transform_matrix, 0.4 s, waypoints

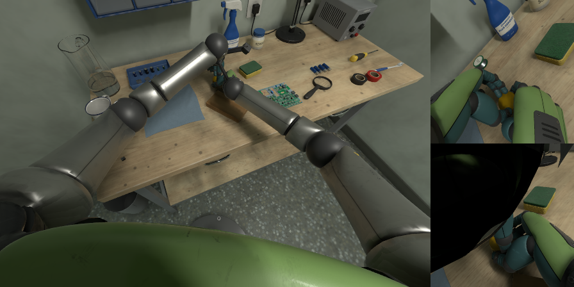R 724 98 19, 37 65 -66, 87 -49 1, 20, tips 16 24 123, 16 72 124, 6 45 63, -10 43 56, -22 42 51. L 724 96 48, 2 -2 -100, -96 -27 -2, 27, tips 14 -25 124, 23 -68 125, 6 -68 124, -10 -40 66, -21 -39 60. Camera 114 10 534, 49 8 -87, 16 -99 0
right matrix: 0.320 0.872 0.371 0.724 0.582 -0.490 0.649 0.098 0.747 0.009 -0.664 0.019; gripper: 0.020; thumb: 0.016 0.024 0.123; index: 0.016 0.072 0.124; middle: 0.006 0.045 0.063; ring: -0.010 0.043 0.056; little: -0.022 0.042 0.051
left matrix: 0.271 -0.962 0.023 0.724 -0.962 -0.272 -0.023 0.096 0.028 -0.016 -0.999 0.048; gripper: 0.027; thumb: 0.014 -0.025 0.124; index: 0.023 -0.068 0.125; middle: 0.006 -0.068 0.124; ring: -0.010 -0.040 0.066; little: -0.021 -0.039 0.060

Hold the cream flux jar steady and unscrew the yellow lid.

right matrix: 0.329 0.865 0.380 0.726 0.582 -0.502 0.639 0.097 0.743 0.011 -0.669 0.015; gripper: 0.005; thumb: 0.017 0.061 0.108; index: 0.022 0.031 0.106; middle: 0.006 0.044 0.063; little: -0.021 0.041 0.051
left matrix: 0.294 -0.956 0.004 0.723 -0.956 -0.294 -0.011 0.099 0.011 0.000 -1.000 0.034; gripper: 0.033; thumb: 0.016 -0.024 0.124; index: 0.023 -0.072 0.126; middle: 0.007 -0.073 0.126; little: -0.021 -0.039 0.059
